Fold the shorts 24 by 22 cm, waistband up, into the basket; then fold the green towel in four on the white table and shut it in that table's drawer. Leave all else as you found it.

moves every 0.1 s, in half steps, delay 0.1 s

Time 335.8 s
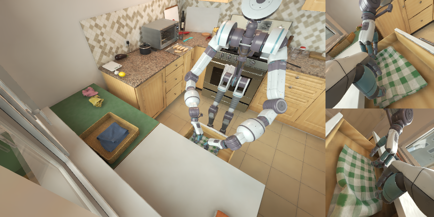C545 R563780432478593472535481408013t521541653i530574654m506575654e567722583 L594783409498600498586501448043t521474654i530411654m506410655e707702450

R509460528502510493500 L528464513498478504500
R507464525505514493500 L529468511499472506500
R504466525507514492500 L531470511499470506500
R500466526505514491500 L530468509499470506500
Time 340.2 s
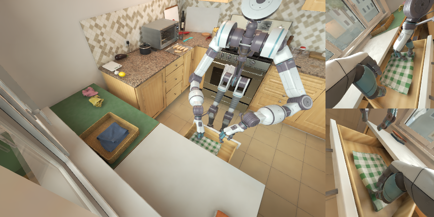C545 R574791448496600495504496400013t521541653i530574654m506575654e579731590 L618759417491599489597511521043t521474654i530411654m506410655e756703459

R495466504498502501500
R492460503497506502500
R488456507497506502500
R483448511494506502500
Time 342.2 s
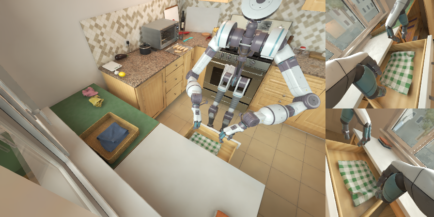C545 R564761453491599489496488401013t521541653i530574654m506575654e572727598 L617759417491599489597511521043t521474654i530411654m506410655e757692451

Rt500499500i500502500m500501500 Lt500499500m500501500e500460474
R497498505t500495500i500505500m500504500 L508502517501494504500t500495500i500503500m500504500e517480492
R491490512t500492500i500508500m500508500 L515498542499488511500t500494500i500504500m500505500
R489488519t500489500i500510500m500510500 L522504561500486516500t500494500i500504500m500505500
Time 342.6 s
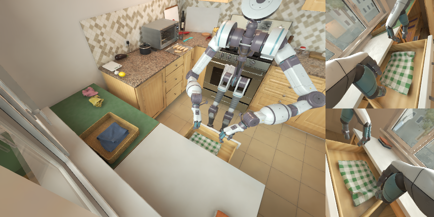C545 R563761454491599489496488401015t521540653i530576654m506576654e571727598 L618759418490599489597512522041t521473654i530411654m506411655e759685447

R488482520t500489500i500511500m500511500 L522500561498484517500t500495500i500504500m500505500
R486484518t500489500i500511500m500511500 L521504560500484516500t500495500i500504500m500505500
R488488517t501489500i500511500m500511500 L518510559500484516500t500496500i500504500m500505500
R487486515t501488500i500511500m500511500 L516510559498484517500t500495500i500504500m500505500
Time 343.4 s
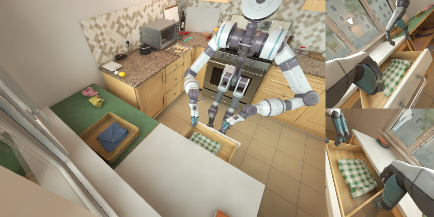C545 R558755461491599489496488401069t521513653i530603654m505603654e567725605 L625761443471594483584533543017t522460654i530422654m506424655e776703473

R486486518 L515522565493482511500t500495500i500504500m500504500e519562615
R486484518 L516532569492482509500i500504500
R485484520 L514538573490482510500i500505500
R484488522 L513550571490482510500t500497499i500501500m500502500
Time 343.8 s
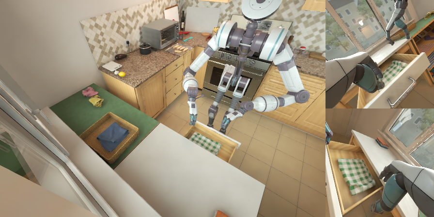C545 R556752465491599489496488401086t521505653i530611654m505611654e564723609 L627764454466591477576541551007t522455654i530426654m506429655e780716496

R486486521 L510552565490482510500t499500500i500502500m500501500
R488486517 L506552553490482510500e473546671
R490490513 L502552542492482509500m500499500e461538665
R492492509 L498552527493486508500t500501500e453528635
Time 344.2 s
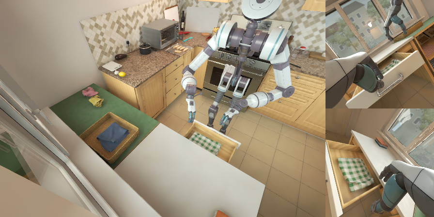C545 R552749469491599489496488401086t521504653i530611654m505611654e562721613 L630773469462587467565550557003t522453653i530429655m506431655e778727532

R492492506 L494550515495490504500e455520596
R492492506 L492550506497494502500
R495496507 L495550504497494502500
R497496505 L495544504
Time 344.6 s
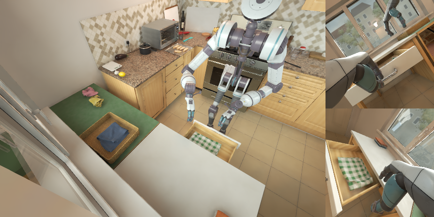C545 R551747471491599489496489401086t521504653i530611654m505611654e560720614 L629785473462583459557556560004t521454653i530430655m506430655e768732554

R497498505 L495538507498496501500e465506543
L496528501498496501500e478506517
L493522498e489506496
R502502499 L494518492e493506485
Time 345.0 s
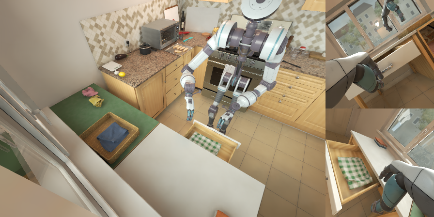C545 R550746472491599489496488401086t521504653i530611654m505611654e560719615 L628793474462582457555557561004t521454653i530430655m506430655e761734564

L492510486e492506486
L495508491e494504492
Le498502497
hold
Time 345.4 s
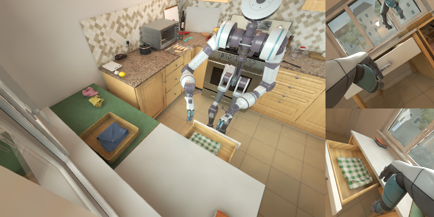C545 R550746472491599489496489401086t521504653i530611654m505611654e560720615 L626796472462582457555557561004t521454653i530430655m506430655e759735562

L500498500
hold
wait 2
L500498500
hold
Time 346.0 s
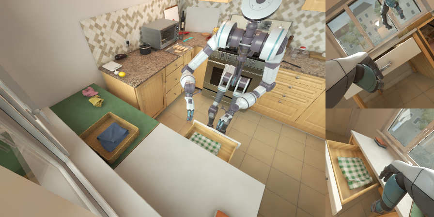C545 R550746472491599489496489401086t521504653i530611654m505611654e560720615 L626796472462582457555557561004t521454653i530430655m506430655e759735562

hold
L496500495
L493500491
L490498487
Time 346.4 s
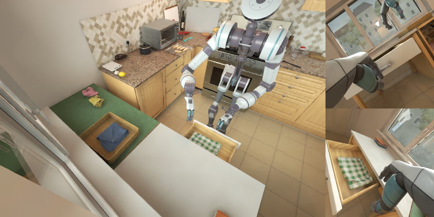C545 R550746472491599489496489401086t521504653i530611654m505611654e560720615 L626796472462582457555557561004t521454653i530430655m506430655e759735561

L489498486
L488500484
L485502481
L482504476m499491504
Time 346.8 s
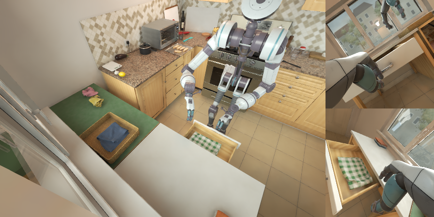C545 R550746472491599489496489401086t521504653i530611654m505611654e560720615 L624795469462582457554558561001t521454653i530430655m506437652e758736559

L478506469m499488505e488508461
L476506466m499485506e486510455
L474506464m499483507e484510454
L473504463m499482507e482510451
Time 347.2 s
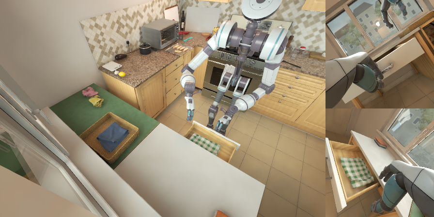C545 R550746472491599489496488401086t521504653i530611654m505611654e560720615 L621795465462581456554558561000t521454653i530430654m506439650e755738554

L471504459m499482507e479510450
L467504457m499482507e477510447
L467508457m499482507e475510446
L464506454e473508445
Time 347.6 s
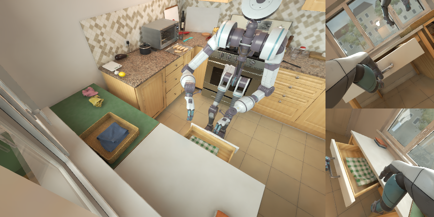C545 R550746472491599489496488401086t521504653i530611654m505611654e560720615 L616795458462581456554558561003t521454653i530430654m506432653e751740547

L463506453m499484506e471506447
L463504453m499485505e470506445
L463504453e470506445
L463504453e468504446
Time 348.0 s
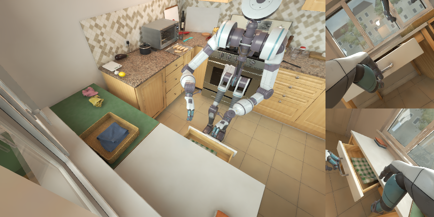C545 R550746472491599489496488401086t521504653i530611654m505611654e560719615 L609795450462582456554558561004t521454653i530430654m506430655e745741538

L462502451e467502447
L463502453e468502449
L463502453e468502449
L464502454m499487504e467500452
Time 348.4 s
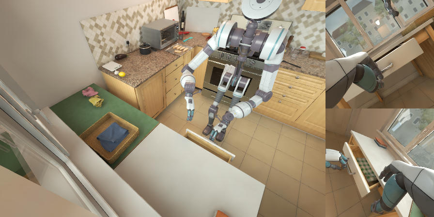C545 R550746472491599489496488401086t521504653i530611654m505611654e560720615 L603795442462582456554558561004t521454653i530430654m506429655e738742530

L464502454e466498453
L466502456e466496456
L467502457e467496457
L468502459m500487504e469496461
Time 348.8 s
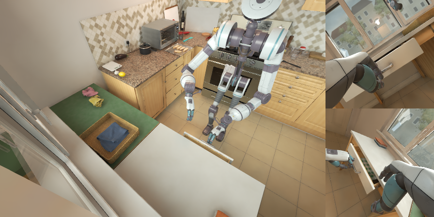C545 R550746472491599489496489401086t521504653i530611654m505611654e560720615 L596795433462582456554558561004t521454653i530430654m506429655e731742523

L470502462e470496462
L472502464e471496467
L474502467m500487505e473496468
L477502470m499487505e477496470
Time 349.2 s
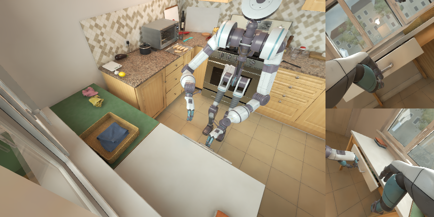C545 R550746472491599489496488401086t521504653i530611654m505611654e560720615 L591795426462582456554558561004t521454653i530430654m506430654e725742517

L478502472e479494473
L479502473e477494474
L482502476e482494476
L488502484e488496481
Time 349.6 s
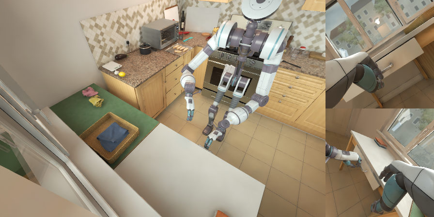C545 R550746472491599489496488401086t521504653i530611654m505611654e560720615 L587795422462582456554558561004t521454653i530430654m506430654e721741513

Le495498487
hold
hold
L491502489
L489502486
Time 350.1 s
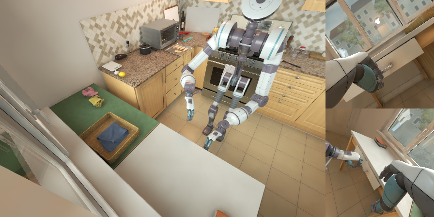C545 R550746472491599489496488401086t521504653i530611654m505611654e560720615 L587795420462582457554558561004t521454653i530430654m506430655e720741512

L488502484
L488502484
L488502484
L488502484m500488505
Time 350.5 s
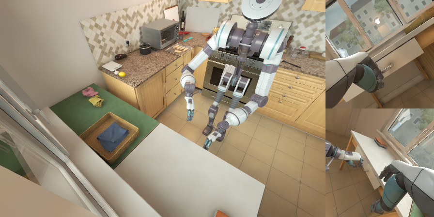C545 R550746472491599489496488401086t521504653i530611654m505611654e560720615 L585795419462582456554558561004t521454653i530430654m506430654e718741511

L488502484
L488502484
L486502485m499487505
L486504485
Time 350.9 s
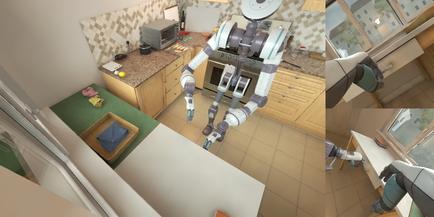C545 R550746472491599489496488401086t521504653i530611654m505611654e560720615 L584795417462582456554558561004t521454653i530430654m506431655e716740510

L486504485
L488504484
L488502484m499486504
L488504484
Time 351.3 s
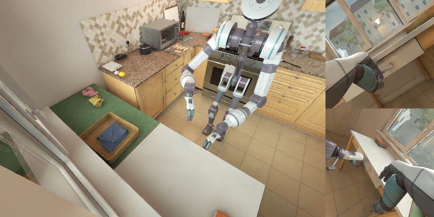C545 R550746472491599489496488401086t521504653i530611654m505611654e560720615 L582795415462582456554558561003t521454653i530430654m506431655e714740509

hold
Lm499482506
Lm499481507
Lm499480507
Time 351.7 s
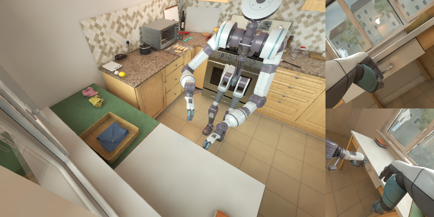C545 R550746472491599489496488401086t521504653i530611654m505611654e560720615 L582795414462581456554558561002t521454653i530430654m506434652e713740509

L494504492m499479508
L502502503m499478508
L514500517m499478508e528498496
L521500527m499481506e536500504
L522498528m499489503e536502510
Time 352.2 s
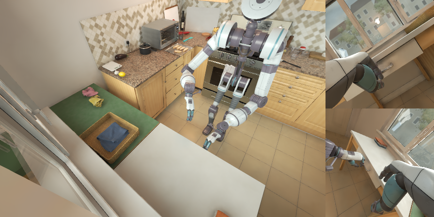C545 R550746472491599489496489401086t521504653i530611654m505611654e560720615 L584794417462582456554558561010t521454653i530430654m505419659e716740510

L516500520m500504498e523502507
Lm501515495e511500501
Lm501516495
Lm501511496
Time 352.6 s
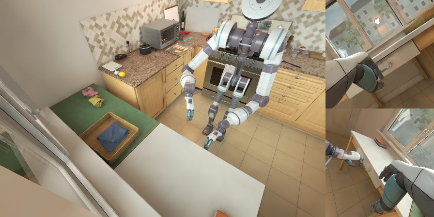C545 R550746472491599489496488401086t521504653i530611654m505611654e560720615 L587794420462582457554557561008t521454653i530430654m505422657e721741511

L500500500m500505498
hold
L511492507502502499500t500504500i500496500m500497500
L530476515503506498500t500507500i500493500m500493500
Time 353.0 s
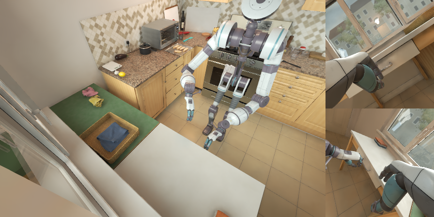C545 R550746472491599489496489401086t521504653i530611654m505611654e560720615 L587794421462582457555557561004t521454653i530430654m506430654e721741511

L546464520505508496500t500510500i500490500m500490500
L553460522506510495500t500511500i500489500m500489500
L554458521506510495500t500512500i500488500m500489500e590462437
L556456517506510495500t500512500i500488500m500488500
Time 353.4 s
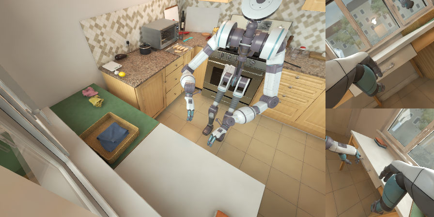C545 R550746472491599489496489401086t521504653i530611654m505611654e560720615 L596787425462585462560553560027t521466653i530418654m506418654e736737503

L559456514507510492500t500512500i500489500m500488500
L560454512507512492500t500512500i500489500m500489500
L561450510507512492500t500512500i500489500m500489500
L566448507507512492500t500511500i500489500m500489500
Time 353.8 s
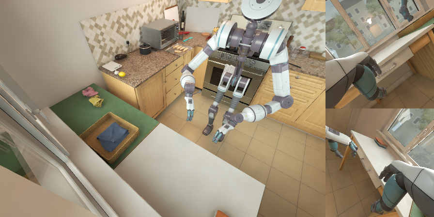C545 R550746472491599489496489401086t521504653i530611654m505611654e560720615 L609777429464588468567548557056t521480653i530404654m506404655e754727491

L568448503507514492500t500511500i500489500m500489500
L570446499507512492500t500510500i500490500m500490500
L572444497507512492500m500493500e578400434
L576442496507512492500
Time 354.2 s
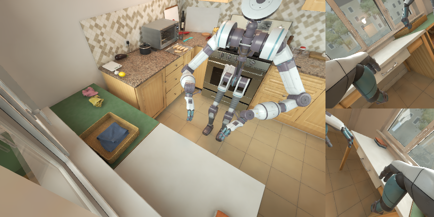C545 R550746472491599489496489401086t521504653i530611654m505611654e560720615 L624766430467591475574542553082t521493654i530391655m506391655e771711479

L561452493506510495500t500502500
L530476497
L506494498502502499500
hold
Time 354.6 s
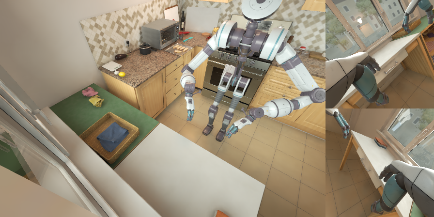C545 R550746472491599489496489401086t521504653i530611654m505611654e560720615 L634759430468593480578538550087t521496653i530389655m506388655e783694470

hold
L500500500
hold
hold
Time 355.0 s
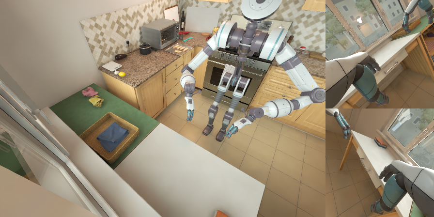C545 R550746472491599489496489401086t521504653i530611654m505611654e560720615 L634759430468593480578538550087t521496653i530389655m506388655e783694469

hold
hold
hold
hold
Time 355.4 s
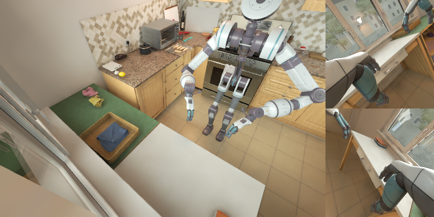C545 R550746472491599489496489401086t521504653i530611654m505611654e560720615 L634759430468593480578538550087t521496653i530389655m506388655e783694469

hold
hold
hold
hold
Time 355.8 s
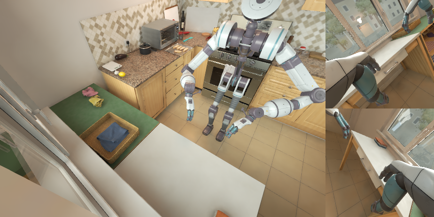C545 R550746472491599489496489401086t521504653i530611654m505611654e560720615 L634759430468593480578538550087t521496653i530389655m506388655e783694469

done
